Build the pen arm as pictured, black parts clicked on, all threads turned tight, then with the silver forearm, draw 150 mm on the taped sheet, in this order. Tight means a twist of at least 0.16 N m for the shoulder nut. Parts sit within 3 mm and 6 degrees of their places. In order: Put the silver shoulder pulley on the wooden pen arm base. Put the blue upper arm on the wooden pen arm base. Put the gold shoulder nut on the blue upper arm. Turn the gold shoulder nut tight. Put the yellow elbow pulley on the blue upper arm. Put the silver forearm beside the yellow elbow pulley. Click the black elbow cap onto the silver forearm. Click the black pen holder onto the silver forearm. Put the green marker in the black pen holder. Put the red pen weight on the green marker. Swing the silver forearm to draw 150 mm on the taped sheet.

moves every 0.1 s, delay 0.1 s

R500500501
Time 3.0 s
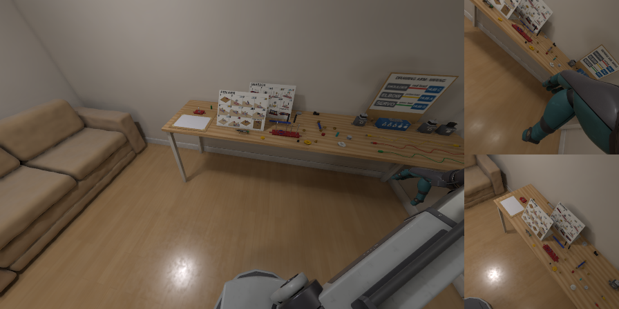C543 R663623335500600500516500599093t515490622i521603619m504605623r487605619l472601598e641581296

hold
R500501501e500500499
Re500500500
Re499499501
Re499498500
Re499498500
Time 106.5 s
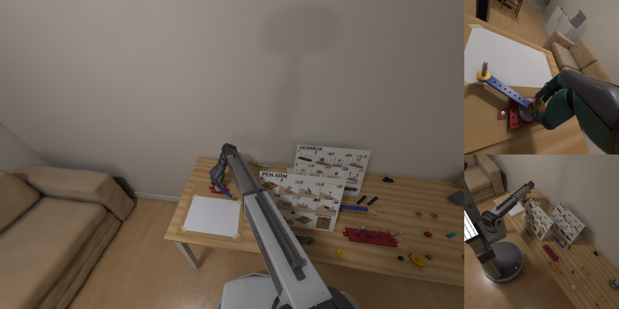C543 R485701399500600500429500429022t515527622i524564623m506565623r492531578l482532570e509646398

R501500500500508500500t501510498r500499496l501499496
R501500501500518500500t501510497i499495498m500494498l502499496
R501500501500531500500t501512497i499494499m500493498r500499496l502500496
R501500500500544500500t501512496r500499496l502500496
R501500500501553501500t501513496m500492497r500499496l501499496
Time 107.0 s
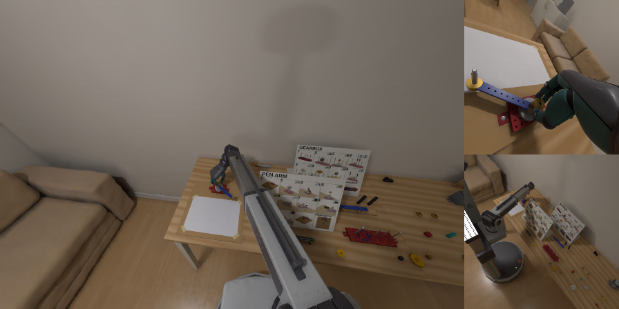C543 R485701399501600499410501456019t515530621i524563623m506563623r492530574l483531565e516646390

R501500500501556501500t502515495i499493498m499491496r500499496l500499496
R501500500501557500500t503517494i499492498m499490496r500499496l500499496
R501500500501557500500t503518494r500499496
R501500500501556500500i498492498r500499496l501500498
R501500500501553500500r500500496l500501498
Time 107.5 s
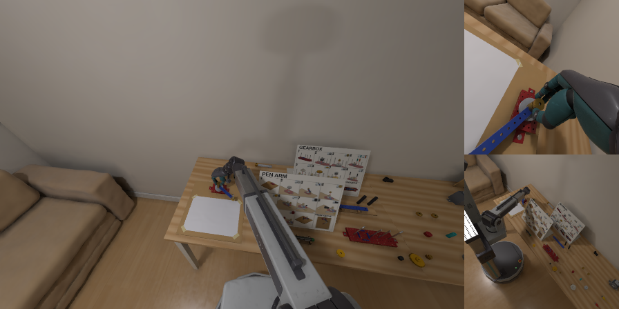C543 R485701399500600499415501553018t515530621i524563623m506563623r492529568l483530559e516646363

R501500500501552500500
R501500500501550500500
R500500500501550500500r500500497
R500500500501552499500
R501500500500555499500
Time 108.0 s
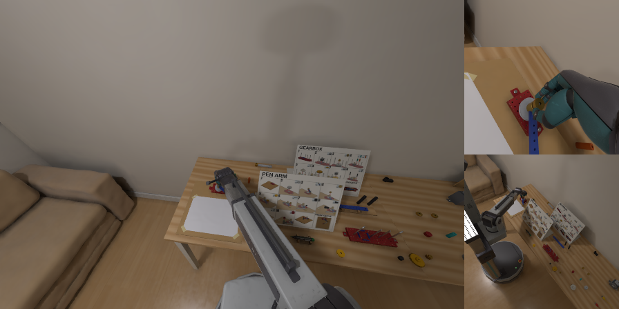C543 R485701399499600499490501600017t515531621i524563623m506563623r492529565l483531557e501645351

R501500501500556498500
R500500501500557498500
R500500501500557498500
R501500500500557499500
R501500500499557499500
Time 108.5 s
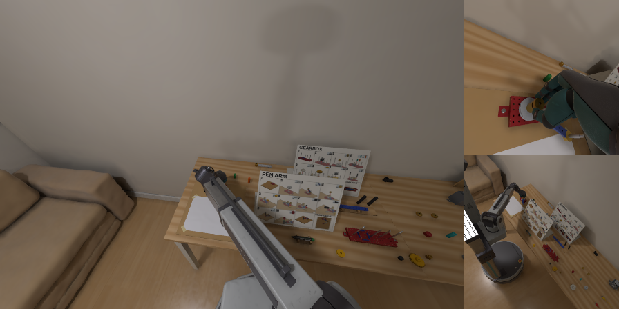C543 R485701399499600501579500562018t515531621i524564623m506563623r492529564l483531557e478646361

R501499501498557499500
R501499501498557499500
R501499501499554499500
R501499500499536499500
R501499500498516500500
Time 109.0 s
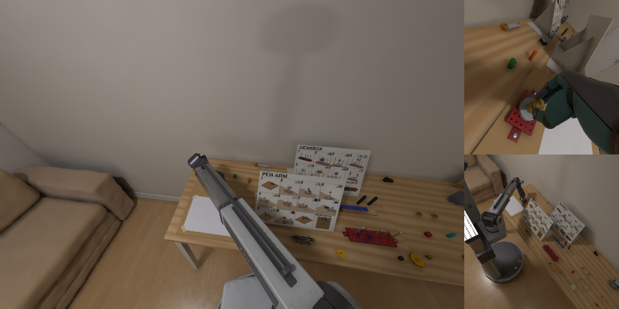C543 R485701399500600502595500470018t515530622i524563623m506563623r492529564l483531557e471647384

Rt501514495i499492498m500491496
Rt500512496i499493498m500493497
Rt500510497i499494499m500494498
R501499500500499500500t500504499i499498500m500498499r500500499
R501499500500498500500t500501500i500501500m500501500r501500500
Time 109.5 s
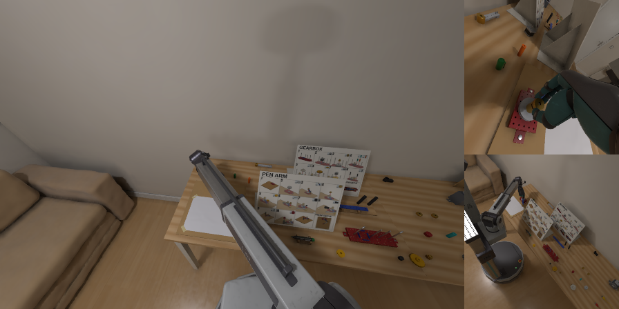C543 R485701399500600500593500463018t515530622i524563623m506563623r492529564l483531557e471647385

R500500500500496500500t501500500r499500500
R500500500500494500500i500501500m500501500r499500500
R501500501500487500500t500499500i500501500m500501500
R501500501500478500500t499497500i500503500m500503500
R501500500500464500500t499495499i500506499m500507499r500500503l500500502
